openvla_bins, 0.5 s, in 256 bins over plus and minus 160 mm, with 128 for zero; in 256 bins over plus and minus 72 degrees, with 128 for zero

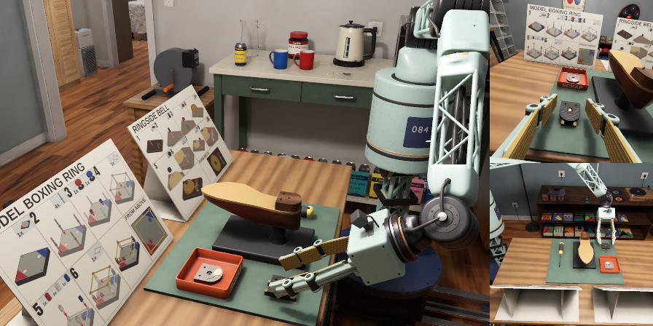R 90 235 946, -80 38 46, 29 -42 86, 76. Base. Camera 1505, 1 -90 -43

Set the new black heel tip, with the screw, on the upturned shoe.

122 136 134 128 128 128 110 128 128 128
